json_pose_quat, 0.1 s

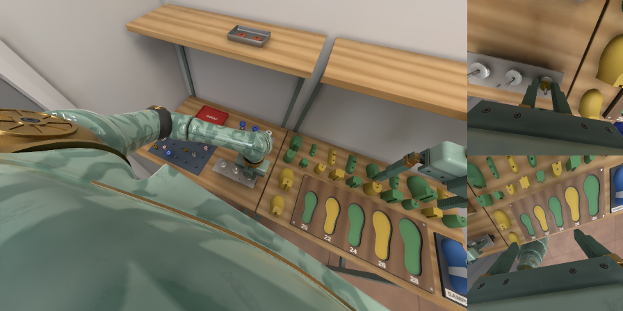R 405 -242 292, 0 0 -100, 0 -100 0, 110. L 343 118 54, 0 0 -100, 11 -99 0, 27. Base. Head 32 59. Camera 94 36 631, 43 27 -86, 54 -84 0
{"right": {"position": [0.405, -0.242, 0.292], "rotation": [0.000, -1.000, 0.000, 0.001], "gripper": 0.110}, "left": {"position": [0.343, 0.118, 0.054], "rotation": [0.001, -0.999, -0.053, -0.002], "gripper": 0.027}, "base": [0.000, 0.000, 0.000], "head": [0.566, 1.034]}

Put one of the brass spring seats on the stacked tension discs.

{"left": {"position": [0.343, 0.118, 0.064], "rotation": [0.001, -0.999, -0.053, -0.001]}}
